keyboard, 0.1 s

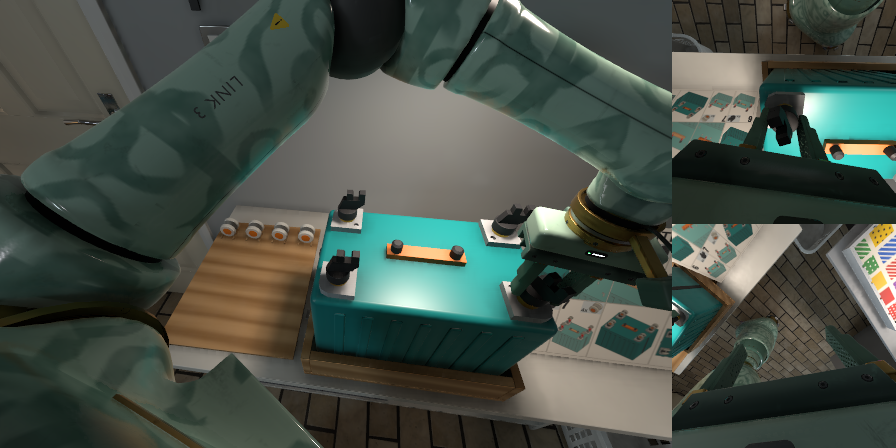R 515 124 -56, 0 100 0, 79 0 -61, 110. L 277 327 198, 0 100 0, -94 0 33, 37. Base. Head 38 45. Camera 624, 0 71 71, 100 0 0

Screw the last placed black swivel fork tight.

L> w1 x32
